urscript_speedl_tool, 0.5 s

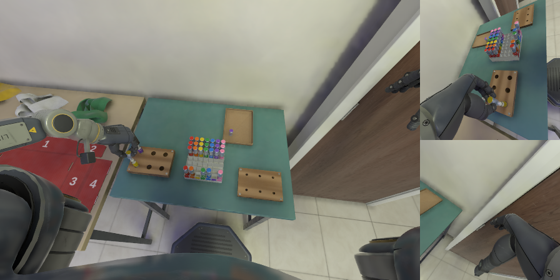R 466 336 299, 0 100 0, 12 0 99, 96, tips 15 -12 123, 21 106 124, 4 106 125, -13 107 122, -28 104 102. L -283 562 285, -12 99 -9, -81 -15 -57, 8, tips 14 -35 124, 24 -59 126, 5 -58 125, -10 -43 56, -22 -42 51. Base. Head 7 59. Camera 1547, 0 86 52, 100 0 0

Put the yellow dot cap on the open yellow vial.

speedl(in_tool([0.000, 0.000, 0.000, 0.00, 0.00, 0.00]), a=5) # right
rq_move(0) # right
set_thumb([0.000, 0.000, 0.000]) # right
set_index([0.000, 0.000, 0.000]) # right
set_middle([0.000, 0.000, 0.000]) # right
set_ring([0.000, 0.000, 0.000]) # right
set_little([0.000, 0.000, 0.000]) # right
speedl(in_tool([-0.001, 0.000, 0.003, 0.00, 0.00, 0.00]), a=5) # left
rq_move(255) # left
set_thumb([0.000, 0.000, 0.000]) # left
set_index([0.000, 0.000, 0.000]) # left
set_middle([0.000, 0.000, 0.000]) # left
set_ring([0.000, 0.000, 0.000]) # left
set_little([0.000, 0.000, 0.000]) # left
set_base([0.000, 0.000, 0.000])
set_head([0.00, 0.00])
